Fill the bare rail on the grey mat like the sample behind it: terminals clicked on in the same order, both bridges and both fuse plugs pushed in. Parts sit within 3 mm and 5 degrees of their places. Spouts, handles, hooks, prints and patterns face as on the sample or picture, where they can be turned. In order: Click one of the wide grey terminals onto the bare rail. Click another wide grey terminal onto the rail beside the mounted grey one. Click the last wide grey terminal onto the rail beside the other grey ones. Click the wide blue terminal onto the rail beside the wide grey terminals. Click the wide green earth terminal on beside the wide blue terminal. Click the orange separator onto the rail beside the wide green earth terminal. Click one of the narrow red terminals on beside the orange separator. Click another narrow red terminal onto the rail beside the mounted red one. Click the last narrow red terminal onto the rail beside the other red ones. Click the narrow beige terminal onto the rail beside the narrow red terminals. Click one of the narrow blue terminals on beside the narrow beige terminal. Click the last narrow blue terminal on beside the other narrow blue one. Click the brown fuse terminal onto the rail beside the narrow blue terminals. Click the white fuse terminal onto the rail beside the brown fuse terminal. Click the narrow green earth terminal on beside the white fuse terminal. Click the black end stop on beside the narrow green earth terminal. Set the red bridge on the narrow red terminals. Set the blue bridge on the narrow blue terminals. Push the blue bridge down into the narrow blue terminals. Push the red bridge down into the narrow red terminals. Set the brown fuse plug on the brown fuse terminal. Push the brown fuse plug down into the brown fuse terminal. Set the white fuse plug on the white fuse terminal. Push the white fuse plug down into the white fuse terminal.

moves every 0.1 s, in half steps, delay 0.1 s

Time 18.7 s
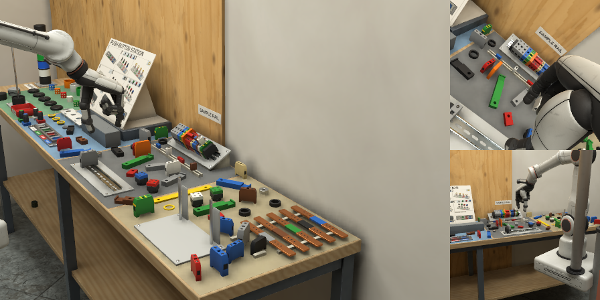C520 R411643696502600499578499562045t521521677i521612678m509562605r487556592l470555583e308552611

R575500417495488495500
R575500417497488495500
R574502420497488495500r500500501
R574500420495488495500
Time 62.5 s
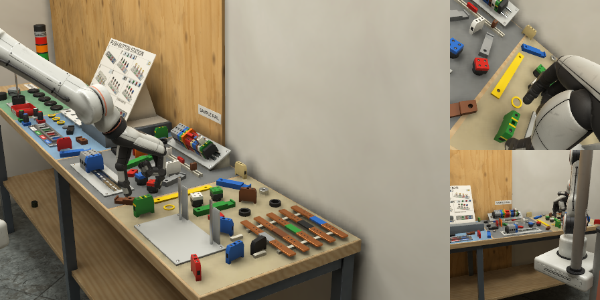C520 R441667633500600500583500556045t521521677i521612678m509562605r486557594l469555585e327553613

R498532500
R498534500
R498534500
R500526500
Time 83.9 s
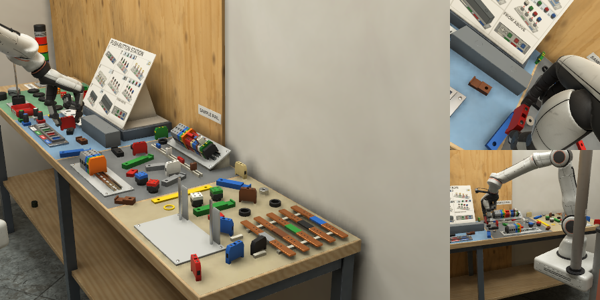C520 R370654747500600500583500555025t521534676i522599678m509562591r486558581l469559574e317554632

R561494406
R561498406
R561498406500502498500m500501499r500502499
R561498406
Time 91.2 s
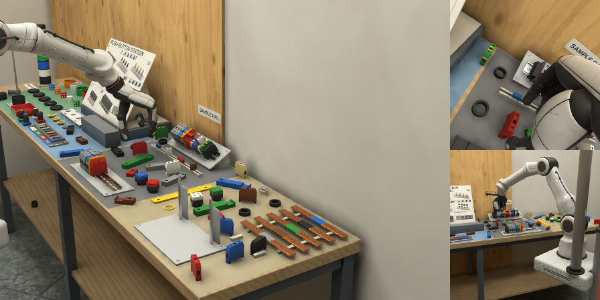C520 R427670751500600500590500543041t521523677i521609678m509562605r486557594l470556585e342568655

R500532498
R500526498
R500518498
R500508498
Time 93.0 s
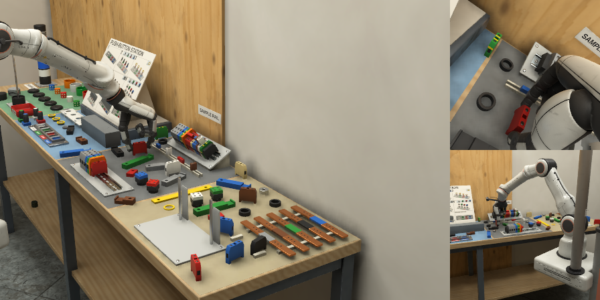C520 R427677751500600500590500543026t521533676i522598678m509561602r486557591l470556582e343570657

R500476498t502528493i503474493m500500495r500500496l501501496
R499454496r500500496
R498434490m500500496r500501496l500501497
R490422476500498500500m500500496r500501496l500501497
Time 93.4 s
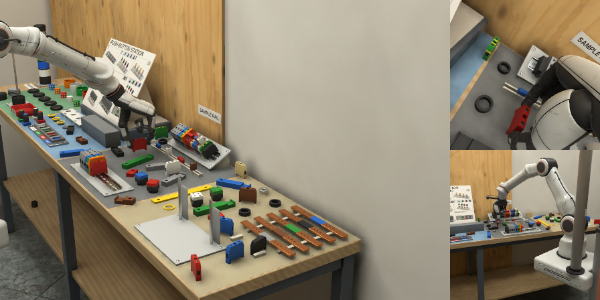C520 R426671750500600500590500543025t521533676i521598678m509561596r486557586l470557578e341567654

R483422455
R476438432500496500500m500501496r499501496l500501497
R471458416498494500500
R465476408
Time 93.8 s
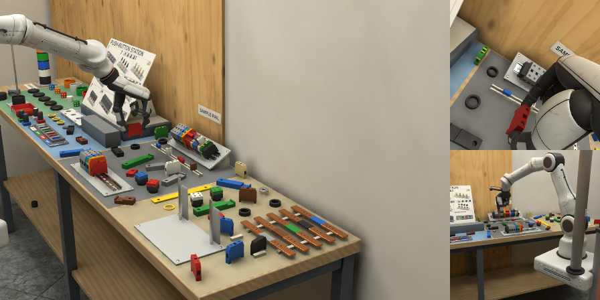C520 R422656739501600501589499545025t521533676i521598678m509562592r486558582l469558574e333559641

R464490404498494500500m500502498r500502498l500501499
R463498402498494502500
R463500402497494503500
R463504402497494503500
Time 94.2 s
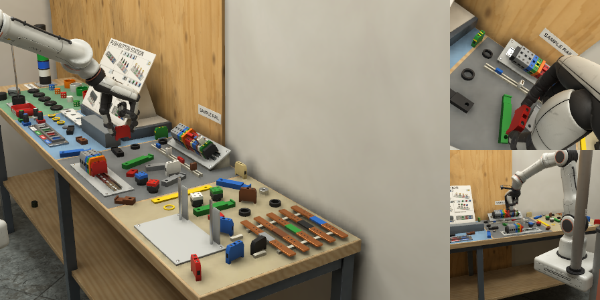C520 R414654719501600501587499549027t521533676i521598678m509564589r486560580l469559573e322553625

R464510406496494501500
R464524412
R465542426498496502500
R472556449
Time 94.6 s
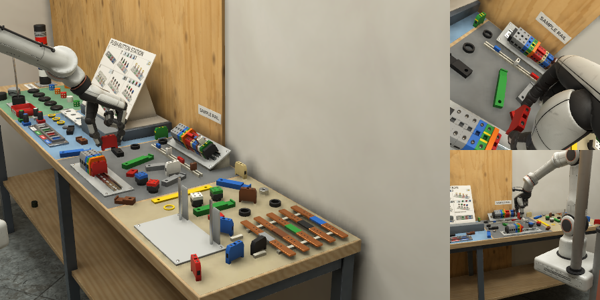C520 R406658700501600500585499552027t521533676i521598678m509564589r486560579l469559572e311552614

R481560478
R489550496
R493536504498500500500
R497522503
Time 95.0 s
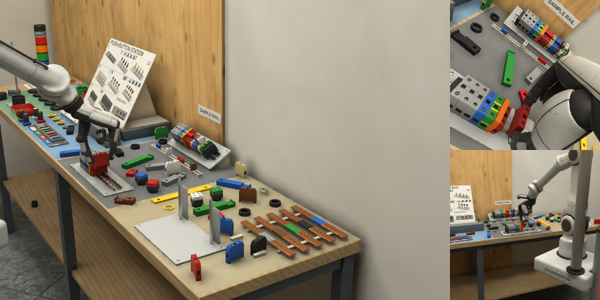C520 R403670696500600499585500553027t521533676i521598678m509564589r486560579l469559572e313552615

hold
hold
hold
R497502503500500502500
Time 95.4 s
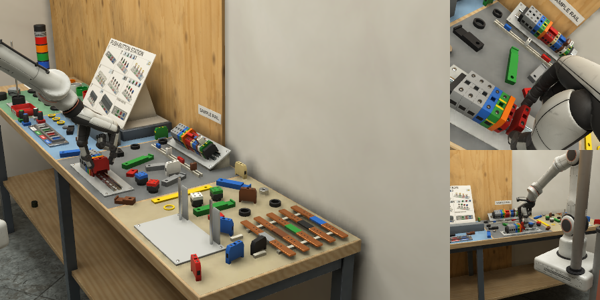C520 R402671696500600499585500553027t521533676i521598678m509564589r486560579l469559572e314552616

R495508505503502503500
R497512505
R498512502
R498510502
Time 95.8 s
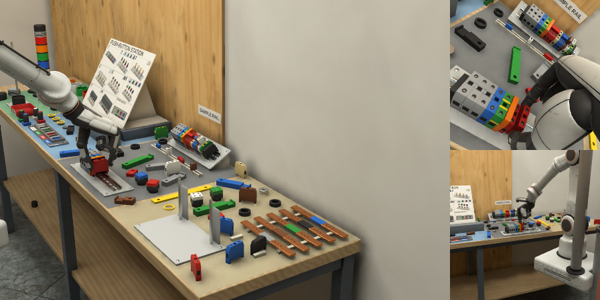C520 R402674697499600500585501552027t521533676i521598678m509564589r486560579l469559572e315552617

R497510503
R497512503
R498516500
R498518498
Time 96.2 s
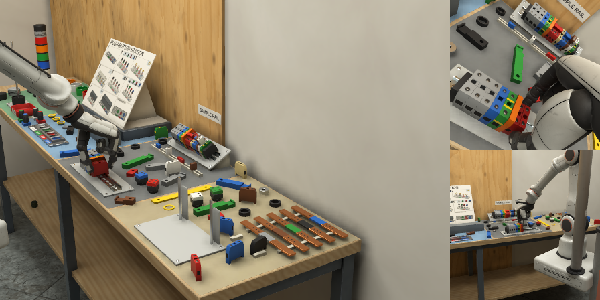C520 R401676698499600500585501552027t520533676i521598678m509564589r486560579l469559572e316552618

R498520498
R498520498500500502500
hold
hold
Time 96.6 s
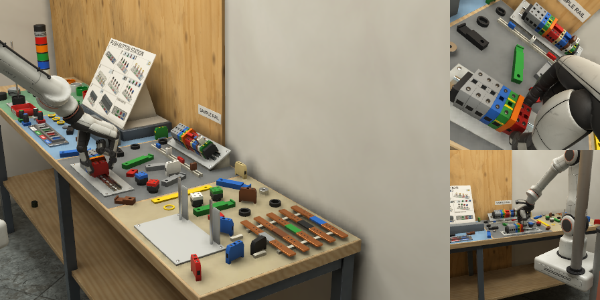C520 R401676698499600501585500552026t519533676i521598678m509564589r486560579l469559572e317552619

R500522498498502500500t505532491i505469490r499501500
R500526498498504500500t505537489i506464488
R497528497t505539488i506463487
R497528497t506539488i506464488
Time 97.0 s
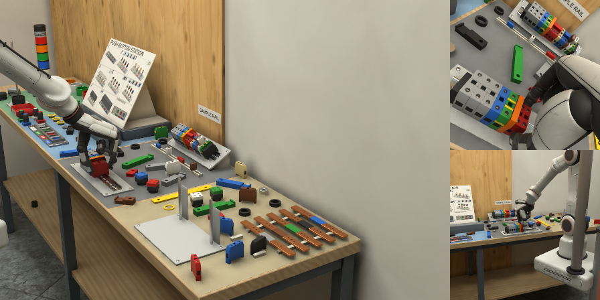C520 R402677698499600501586500551026t518533676i521597677m509564589r485561580l469559573e317552619

R497528497500500502500
hold
hold
R499512496t506537490i506465489
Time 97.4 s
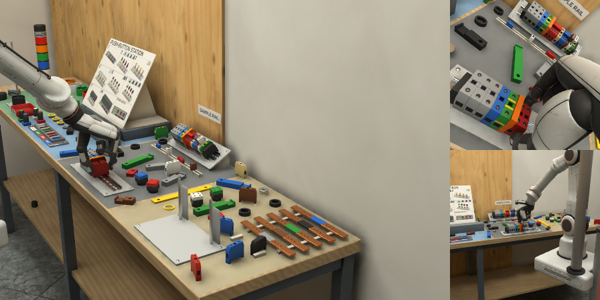C520 R402677698499600501586500551026t518533676i521597677m509564589r485561580l469559573e317552619

R499498494t506534491i505468490
R499494496t505530493i505471492r500501499l500500499
R499494496t504527494i504473493
hold
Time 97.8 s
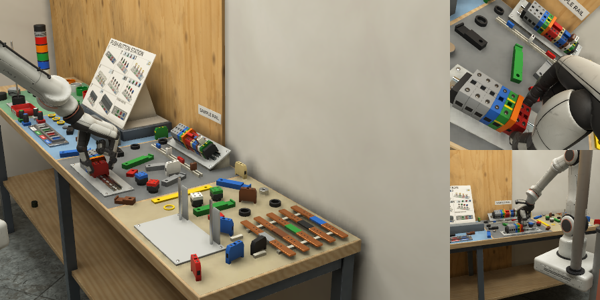C520 R401676698499600501586501551026t519533676i521598678m509564589r486561579l468559572e316552618

Rl501500500
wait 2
R500498498t502514497i502486497
Rt500499500i500499500l499500500
R500484498i500501500
R499466496t500499500i500501500
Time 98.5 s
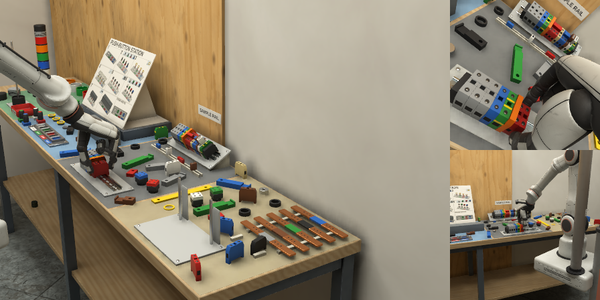C520 R401675698498600501586501551029t519532677i521600678m509564589r486561579l467559572e316552618

R504440491500504500500t500498500i500501500l501500500
R512424479498508500500t500497500i500502500
R525426455498514500500t501493500i500508500m500498507r500497506l501500504
R536438434500522500500t501493500i500508500m500499508r500498505l501498505
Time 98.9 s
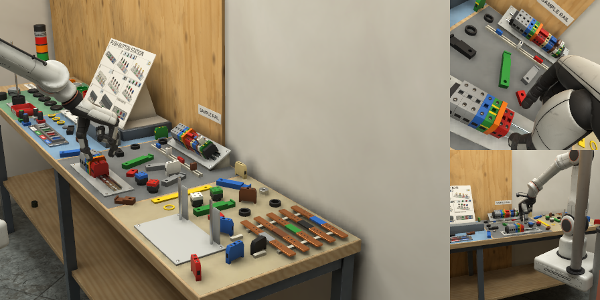C520 R404661693499600501589501546033t519529677i521603678m509563590r486561580l468559572e309552611

R544460416500526500500t502495500m500499508r500497510l502497509
R550478406498528500500m499500509r500499506l501498504
R554492404496530501500m499499508r500500505l502497505
R554500404496532501500r500500503l501498504
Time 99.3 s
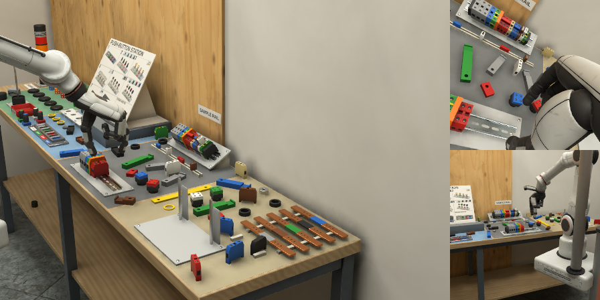C520 R414655674498600502596501526040t521524677i521609678m509562603r486558589l469556580e304552609

R552502404496534499500m500500503r500500503
R553502402498536498500r500500503l500500502
R552500402498536498500r500499502l500501502
R552502404496538499500
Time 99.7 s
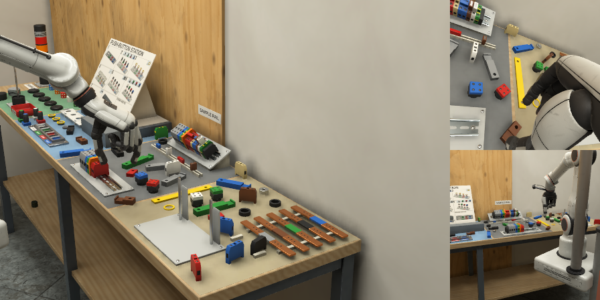C520 R425655654498600503600502501040t521524677i521609678m509562605r486558593l469555584e305552611

R550500406496538499500r500499501
R550502406496538499500
R551500408496538499500
R549502409496538499500
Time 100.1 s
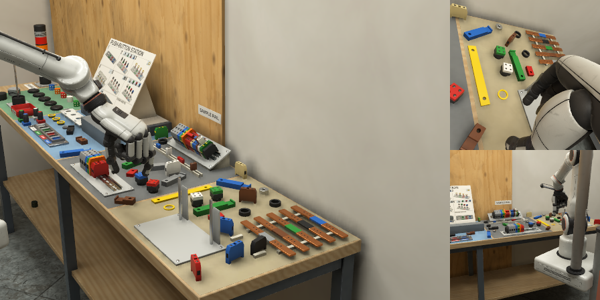C520 R436655634498600502596502473040t521524677i521609678m509562605r486557594l469555585e311552614

R549502409496538499500
R549502409496538499500
R549500409496536499500
R549500409496536499500
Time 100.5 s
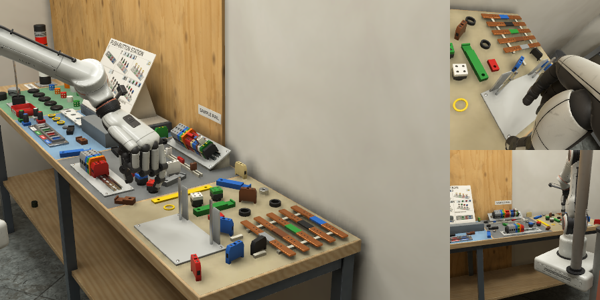C520 R446655614498600502585502448040t521524677i521609678m509562605r486557594l469555585e321552615

R551502408496538499500
R550502406496538499500
R552502404496538499500
R552502404496536499500
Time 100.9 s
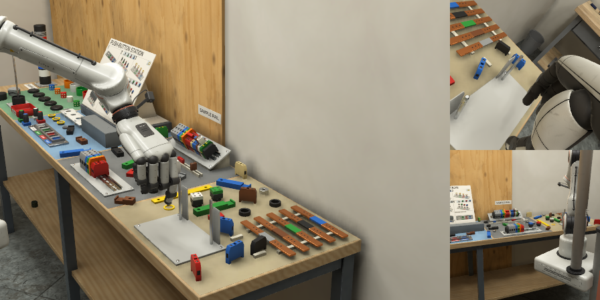C520 R457655594499600502567502426040t521524677i521609678m509562605r486557594l469555585e335555614

R550502404496534499500
R552502402498534498500
R552502404498532498500
R552504404496530499500
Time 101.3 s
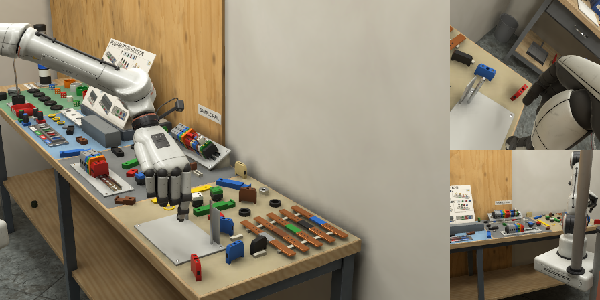C520 R468655574499600502547502412040t521524677i521609678m509562605r486557594l469555585e350561610

R549510407496528499500
R546518414498524498500
R536528432498520498500
R526536451495516497500
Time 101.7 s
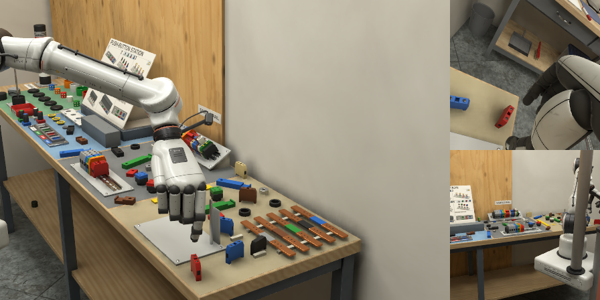C520 R477659556499600502530502405040t521524677i521609678m509562605r486557594l469555585e365570604

R513534475
R504526491498502498500
R500516500
hold
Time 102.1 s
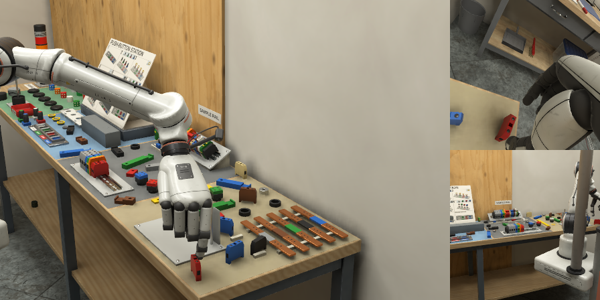C520 R479665552499600500527501404040t521524677i521609678m509562605r486557594l469555585e369573603

R498498500
hold
R498498500
hold
R498498502
R497498503
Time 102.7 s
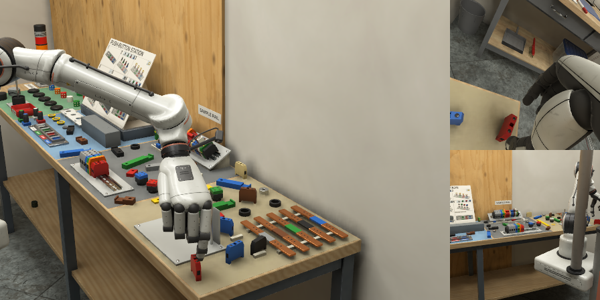C520 R479665552500600500527500404040t521524677i521609678m509562605r486557594l469555585e368573603

hold
hold
hold
R498508502
R498520502
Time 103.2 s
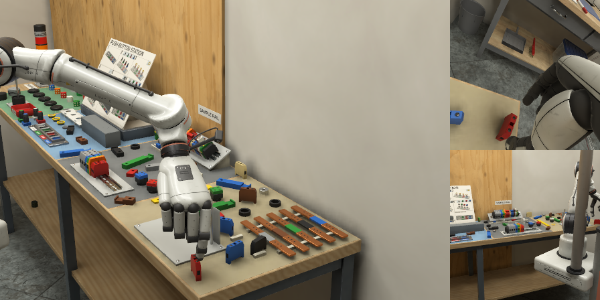C520 R479665553500600500527500404040t521524677i521609678m509562605r486557594l469555585e368573603

R498530502500498500500
R496532501
R496532501
R498532500
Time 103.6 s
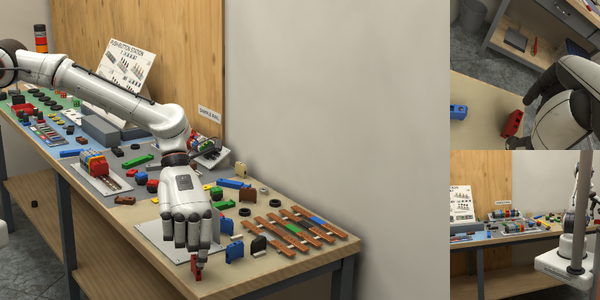C520 R479673553500600500528500404040t521524677i521609678m509562605r486557594l469555585e370575603

R498526500
R498518500
R498506500500500498500
hold
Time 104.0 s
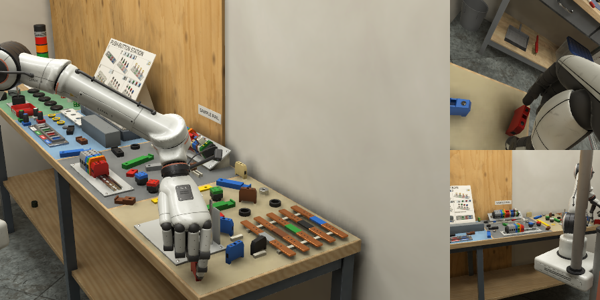C520 R479677553500600500528500404040t521524677i521609678m509562605r486557594l469555585e371576602

hold
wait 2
Rt500506500i500494500
hold
Rt500506500i500494500
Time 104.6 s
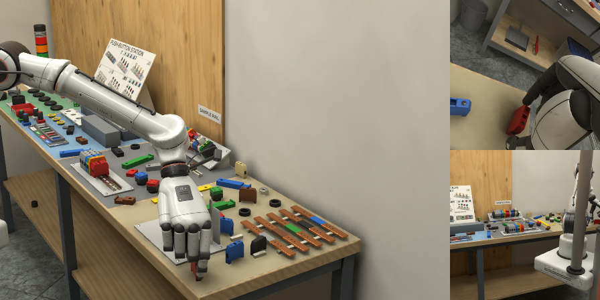C520 R479677553500600500528500404035t521528677i521605678m509562605r486557594l469555585e371575602

Rt500505500i500494500
Rt500504500i500494500
Rt500504500i500494500
Rt500500499i500498500
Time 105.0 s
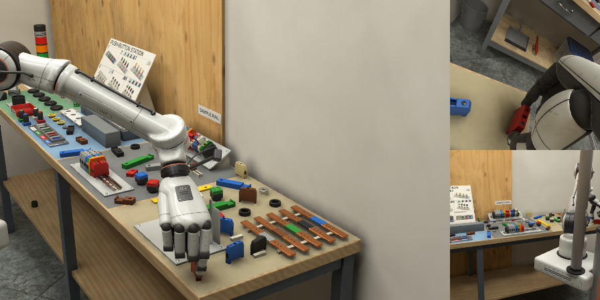C520 R479677553500600500528500404028t521532677i521600679m509562605r486557594l469555585e371575602

Rt501510498i501489497m500500498r500500498l501500498
Rt502520495i503479494m500499495r500500496l501501496
Rt502528493i503472492r500500496
R498490500t502528493i503475493m500500495r500500496l501501496
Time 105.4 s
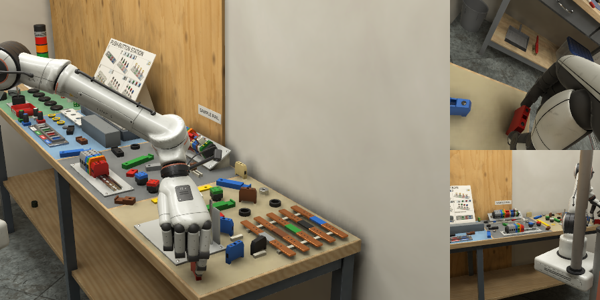C520 R479677553500600500528500404026t521532676i522598678m509561601r486557590l470556582e371575602

R498472500i503475493m500500495r500500496l501501496
R498446502r500501496
R495424507500496500500m500500496r500501496l500501497
R487412524500490500500m500500496r500501496l500501497
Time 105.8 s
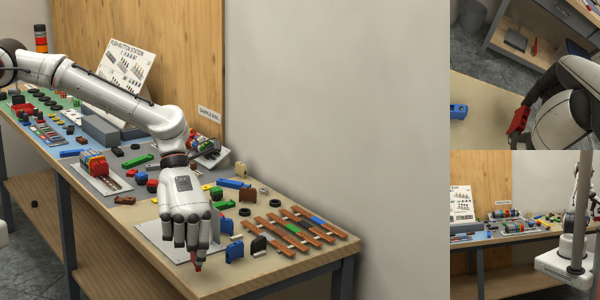C520 R479667553500600500529500404025t521533676i521598678m509561596r486558586l470557578e368572603

R477410544500482500500
R464424566500476500500m500501496r500501496l500501497
R455450580500472502500
R448472594500470502500
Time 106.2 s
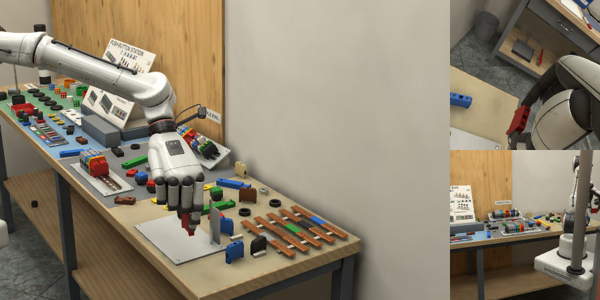C520 R472651566500600500544499410026t521533676i521598678m509562591r486559581l469559574e353563608

R447488598500468502500m500502498r499502498l500501498
R447496598502466502500
R445498599502464502500
R445498599502464500500
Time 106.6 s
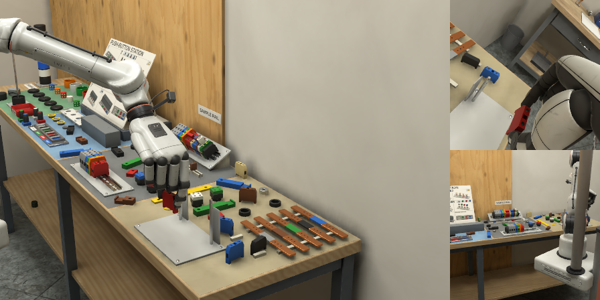C520 R461650587500600499565499424027t521533676i521598678m509564589r486560579l469560572e337556613

R447500598502462502500
R446500596502460502500
R449498592502462502500
R449498592502462502500
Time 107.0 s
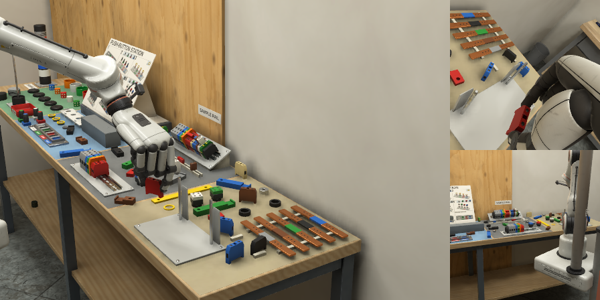C520 R448650610500600498586499449027t521533676i521598678m509564589r486560579l469560572e322552615

R449500592502462502500
R450500594502460502500
R451500593502460502500
R451500593502462502500
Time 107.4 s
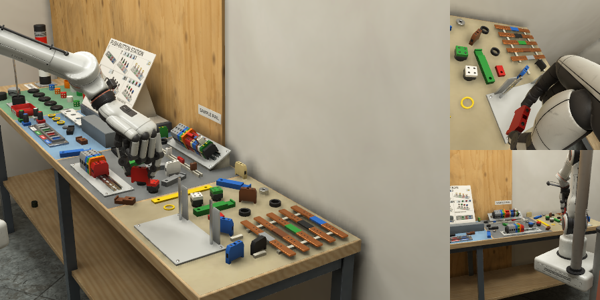C520 R438650630501600498597499476027t521533676i521598678m509564589r486560579l469560572e311552614

R449500592502462502500
R449498592503460503500
R448498596505460503500
R448500598504462501500
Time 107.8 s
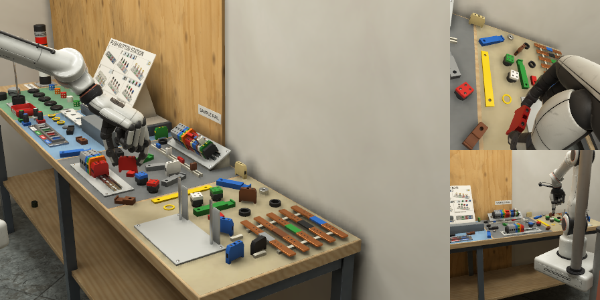C520 R428650648501600498600500501027t521533676i521598678m509564589r486560579l469560572e304552611

R447500598502464502500
R447500600503464503500
R447500600503464503500
R447508600502466502500
